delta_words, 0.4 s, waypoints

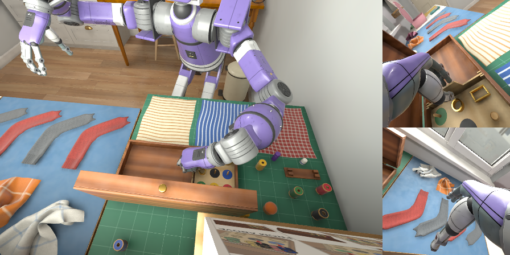R -443 341 515, 0 100 0, -36 0 -93, 96, tips 15 -12 123, 21 106 124, 4 106 125, -13 107 122. L 4 560 245, -4 100 1, 99 4 -13, 20, tips 15 -30 124, 24 -65 126, 7 -65 126, -10 -41 64. Base. Camera 1379, 0 81 59, 100 0 0

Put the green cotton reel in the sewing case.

L up 6 tipright 1 open 2t500503500i499498500m499497500r500500501
